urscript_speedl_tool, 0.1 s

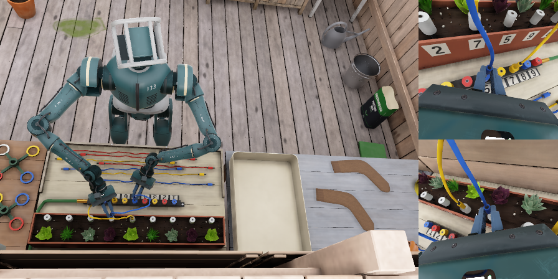R -201 1587 409, 39 64 -66, -86 0 -50, 12. L -102 1674 525, -34 64 -68, -90 0 44, 12. Base. Camera 1775, 14 88 46, 99 -16 0

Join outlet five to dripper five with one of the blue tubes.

speedl(in_tool([-0.034, 0.007, 0.017, -0.01, 0.12, 0.00]), a=5) # right
rq_move(255) # right
speedl(in_tool([-0.029, 0.001, 0.016, 0.01, 0.17, 0.02]), a=5) # left
rq_move(255) # left
set_base([0.000, 0.000, 0.00])
